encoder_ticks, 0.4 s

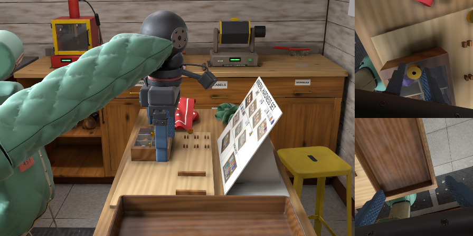R joints 130 62 -98 107 -63 110 -131, 631 -377 315, 0 0 -100, 0 -100 0, 110. L joints 134 79 -117 137 107 -95 121, 489 368 82, 0 0 -100, 90 -44 0, 31. Torso joints 467. Camera 730 -1106 628, -10 94 -34, 100 10 -1
3531,2752,930,3266,1328,3301,553,110,3568,2941,715,3609,3260,971,3428,31,467

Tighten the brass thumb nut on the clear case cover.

3531,2752,930,3266,1328,3301,553,110,3581,2939,699,3609,3262,974,3816,17,468
